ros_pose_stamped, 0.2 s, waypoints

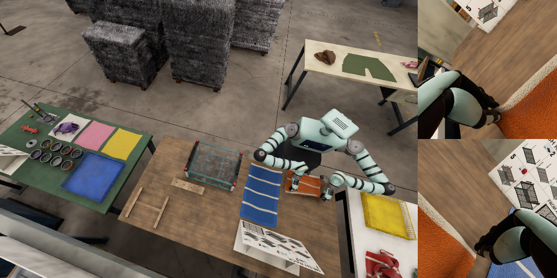R 456 -91 861, 0 0 -100, 100 1 0, 0, tips 12 38 103, 18 38 104, 5 39 105. L 455 127 860, 0 0 -100, -100 -1 0, 0, tips 13 -30 105, 18 -42 106, 2 -39 106. Base. Camera 1001 -597 2125, -51 -15 -85, -31 95 2
right_pose: {position: {x: 0.4562, y: -0.0913, z: 0.8612}, orientation: {x: 0.702, y: 0.712, z: -0.001, w: 0.000}}
right_gripper: {position: 0.0000}
right_thumb: {thumb_x: 0.0116, thumb_y: 0.0380, thumb_z: 0.1031}
right_index: {index_x: 0.0185, index_y: 0.0382, index_z: 0.1042}
right_middle: {middle_x: 0.0046, middle_y: 0.0390, middle_z: 0.1052}
left_pose: {position: {x: 0.4546, y: 0.1269, z: 0.8605}, orientation: {x: 0.711, y: -0.703, z: 0.000, w: 0.001}}
left_gripper: {position: 0.0000}
left_thumb: {thumb_x: 0.0126, thumb_y: -0.0298, thumb_z: 0.1051}
left_index: {index_x: 0.0182, index_y: -0.0423, index_z: 0.1056}
left_middle: {middle_x: 0.0021, middle_y: -0.0394, middle_z: 0.1057}
base: {forward: 0.0000, left: 0.0000, turn_left: 0.000}

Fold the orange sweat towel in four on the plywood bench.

right_pose: {position: {x: 0.4560, y: -0.0914, z: 0.8686}, orientation: {x: 0.702, y: 0.712, z: -0.001, w: 0.000}}
right_thumb: {thumb_x: 0.0140, thumb_y: 0.0489, thumb_z: 0.0986}
right_index: {index_x: 0.0164, index_y: 0.0326, index_z: 0.1013}
right_middle: {middle_x: 0.0034, middle_y: 0.0380, middle_z: 0.1032}
left_pose: {position: {x: 0.4544, y: 0.1264, z: 0.8679}, orientation: {x: 0.711, y: -0.703, z: -0.001, w: 0.000}}
left_gripper: {position: 0.0006}
left_thumb: {thumb_x: 0.0150, thumb_y: -0.0533, thumb_z: 0.0958}
left_index: {index_x: 0.0156, index_y: -0.0251, index_z: 0.0978}
left_middle: {middle_x: 0.0045, middle_y: -0.0308, middle_z: 0.1008}
base: {forward: 0.0000, left: 0.0001, turn_left: 0.000}
